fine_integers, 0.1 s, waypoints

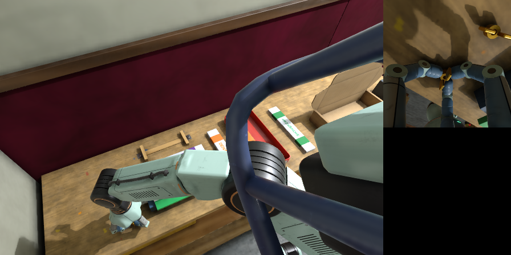R 308 496 -1, 1 0 -100, 36 -93 0, 11, tips 0 -17 132, 10 6 133, -11 7 132. Base. Camera 2 374 783, 61 -18 -77, -31 -95 -3
30790,49603,-56,30886,5716,128,1112,0,-1656,13241,1007,583,13275,-1064,654,13250,0,0,0

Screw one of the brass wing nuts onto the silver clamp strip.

30773,49585,163,30885,5717,123,0,0,-1099,12957,354,202,12785,-634,339,12879,21,8,4
